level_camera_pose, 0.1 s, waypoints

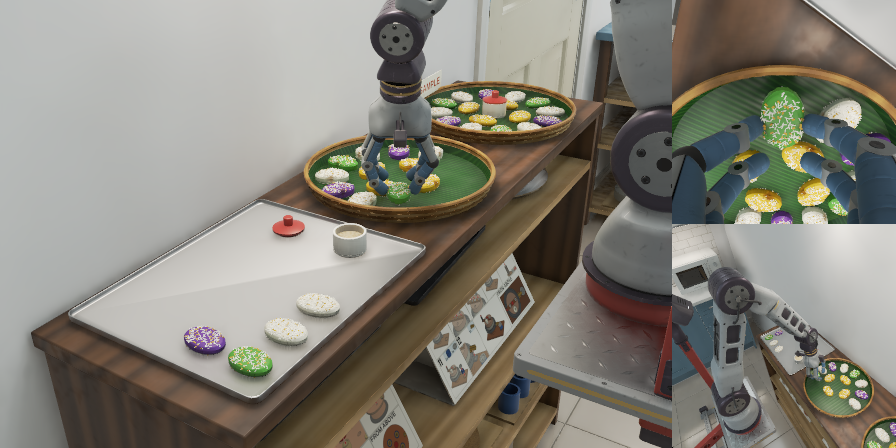R 83 491 1089, 0 98 19, -100 -1 4, 30, tips 18 -24 147, 18 23 147, -18 22 146, -18 -21 146. Camera 544, -1 46 89, 100 3 0
R521623522500598519400499504030t500500500i500500500m500500500r500500500

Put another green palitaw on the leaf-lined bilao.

R521624522501598519400499507028t500501500i500499499r500499500
